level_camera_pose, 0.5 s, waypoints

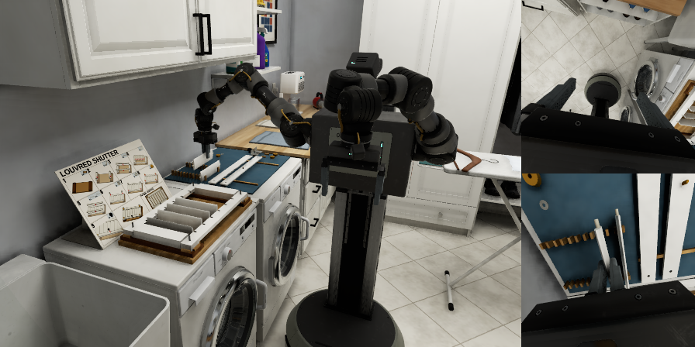R -275 587 1739, -1 100 0, 93 1 -36, 8. L 210 356 772, 0 100 0, -91 0 41, 110. Base. Camera 692, 0 37 93, 100 0 0
R431647685499600500593501464008 L553589443500600500409500541110 B500500500

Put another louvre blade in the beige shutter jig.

R430640650500600500598500518000 L552589443
